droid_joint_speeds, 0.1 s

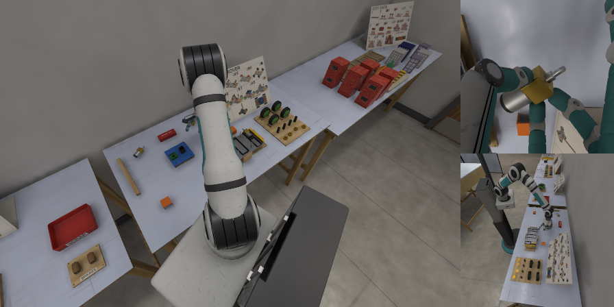R joints 43 46 91 0 43 30, 489 -400 963, 0 1 -100, 28 -96 -1, 24, tips 0 -20 146, 92 -29 144, 11 16 146, -12 16 146, -90 -29 145. Torso joints 799. Base. Camera -17 123 1735, 32 -49 -81, -83 -55 0

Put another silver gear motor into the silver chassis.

[0.23, -0.37, 0.74, 0.05, -0.35, 0.97, 0.94, 0.000, 0.000, 0.000, -0.013, -0.004, 0.006, 0.000, 0.000, 0.000, 0.000, 0.000, 0.000, 0.013, 0.012, -0.002, 0.000, 0.000, 0.000, 0.00]
